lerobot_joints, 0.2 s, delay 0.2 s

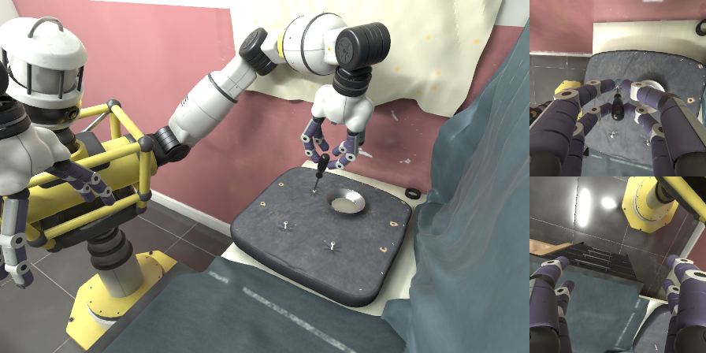R joints 126 20 -65 101 125 -115 -30, 479 -83 218, 0 0 -100, -58 81 0, 202, tips 29 -117 235, 29 116 235, -29 116 235, -29 -116 235. L joints 160 37 -143 72 -52 115 35, 655 603 222, -25 16 -95, 91 37 -18, 11, tips 29 19 235, 29 -18 235, -29 -22 235, -29 24 235. Torso joints 221. Camera 1106 -32 672, -62 53 -58, 65 76 0
{"right_j1.pos": 126.3, "right_j2.pos": 20.2, "right_j3.pos": -64.8, "right_j4.pos": 101.4, "right_j5.pos": 125.5, "right_j6.pos": -115.2, "right_j7.pos": -30.3, "right_grip.pos": 100, "right_thumb_x.pos": 29.5, "right_thumb_y.pos": -116.6, "right_thumb_z.pos": 234.6, "right_index_x.pos": 29.5, "right_index_y.pos": 116.4, "right_index_z.pos": 234.7, "right_middle_x.pos": -29.5, "right_middle_y.pos": 116.4, "right_middle_z.pos": 234.7, "right_ring_x.pos": -29.5, "right_ring_y.pos": -116.4, "right_ring_z.pos": 234.7, "left_j1.pos": 159.9, "left_j2.pos": 37.4, "left_j3.pos": -142.9, "left_j4.pos": 71.8, "left_j5.pos": -51.9, "left_j6.pos": 115.4, "left_j7.pos": 34.7, "left_grip.pos": 6, "left_thumb_x.pos": 29.5, "left_thumb_y.pos": 18.5, "left_thumb_z.pos": 234.8, "left_index_x.pos": 29.5, "left_index_y.pos": -18.3, "left_index_z.pos": 234.8, "left_middle_x.pos": -29.5, "left_middle_y.pos": -21.8, "left_middle_z.pos": 235.0, "left_ring_x.pos": -29.5, "left_ring_y.pos": 23.7, "left_ring_z.pos": 235.3, "t1.pos": 221.2}

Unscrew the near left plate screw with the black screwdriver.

{"right_j1.pos": 126.2, "right_j2.pos": 20.3, "right_j3.pos": -64.9, "right_j4.pos": 101.4, "right_j5.pos": 125.5, "right_j6.pos": -115.2, "right_j7.pos": -30.3, "right_grip.pos": 100, "right_thumb_x.pos": 29.5, "right_thumb_y.pos": -116.6, "right_thumb_z.pos": 234.7, "right_index_x.pos": 29.5, "right_index_y.pos": 116.3, "right_index_z.pos": 234.7, "right_middle_x.pos": -29.5, "right_middle_y.pos": 116.3, "right_middle_z.pos": 234.7, "right_ring_x.pos": -29.5, "right_ring_y.pos": -116.3, "right_ring_z.pos": 234.7, "left_j1.pos": 156.9, "left_j2.pos": 38.3, "left_j3.pos": -138.6, "left_j4.pos": 70.2, "left_j5.pos": -55.0, "left_j6.pos": 115.3, "left_j7.pos": -8.4, "left_grip.pos": 6, "left_thumb_x.pos": 29.5, "left_thumb_y.pos": 19.0, "left_thumb_z.pos": 234.3, "left_index_x.pos": 29.5, "left_index_y.pos": -18.5, "left_index_z.pos": 234.9, "left_middle_x.pos": -29.5, "left_middle_y.pos": 26.1, "left_middle_z.pos": 209.1, "left_ring_x.pos": -29.5, "left_ring_y.pos": -26.0, "left_ring_z.pos": 209.0, "t1.pos": 221.7}
